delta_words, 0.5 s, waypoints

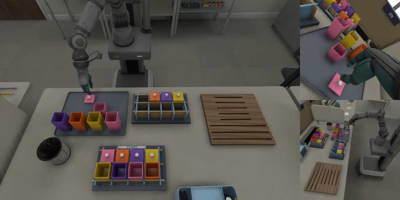R -291 600 457, 0 100 0, 2 0 -100, 14, tips 13 21 104, 13 58 106, 5 37 62. Base. Camera 694, -1 83 55, 100 1 0

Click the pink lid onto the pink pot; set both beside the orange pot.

R left 32 down 17 away 3 cw 1 open 1t500499500i500501500m500500500
